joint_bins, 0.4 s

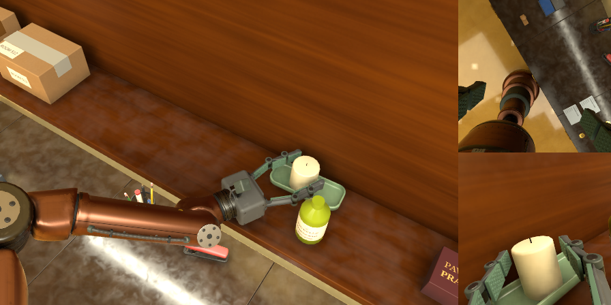R joints 104 15 130 106 42 -32 37, 529 -789 56, 25 -97 1, -97 -25 0, 79. L joints 121 33 -70 80 122 -103 79, 507 -60 207, 0 0 -100, 0 -100 0, 138. Torso joints 687. Camera 10 -513 816, 62 -13 -78, -20 -98 0

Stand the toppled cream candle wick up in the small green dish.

144 101 129 160 126 129 135 156 128 127 128 127 128 128 128 255 127
